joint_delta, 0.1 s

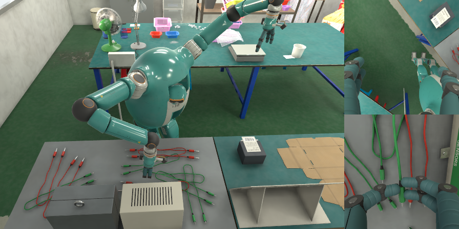R joints 77 103 -94 131 83 -64 99, 280 -403 73, -8 -7 -99, 61 -79 1, 3, tips 0 -11 129, 12 7 130, -12 10 131. L joints 155 84 -112 79 -57 115 -66, 397 382 522, 0 0 -100, 0 -100 0, 126, tips 0 75 145, 12 -74 147, -12 -74 147. Torso joints 470. Base. Camera 811 -860 1052, -49 58 -65, 75 66 2

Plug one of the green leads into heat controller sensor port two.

R505486515493493485355497t500518486i500484490m500483490 L499500500499500500500500 B500500500
